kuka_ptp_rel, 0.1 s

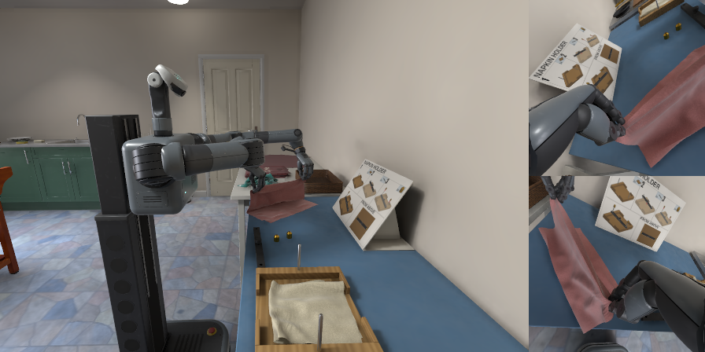R joints 98 -1 -79 95 69 -100 139, 375 260 141, -10 15 -98, 91 -38 -15, 0, tips 17 38 123, 24 51 125, 6 52 125, -13 48 121. L joints 63 73 -54 59 118 -76 -63, 637 448 141, -2 4 -100, -50 86 5, 0, tips 17 -39 124, 24 -54 125, 6 -53 126, -13 -48 121. Torso joints 595. Base. Camera 369 -917 502, 4 97 -25, 100 -4 0

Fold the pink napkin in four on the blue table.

R: PTP_REL {A1 0.01, A2 -1.38, A3 0.78, A4 -0.98, A5 -0.21, A6 0.97, A7 -0.26}
L: PTP_REL {A1 -0.32, A2 1.06, A3 0.21, A4 -0.18, A5 -0.12, A6 -1.27, A7 -0.65}
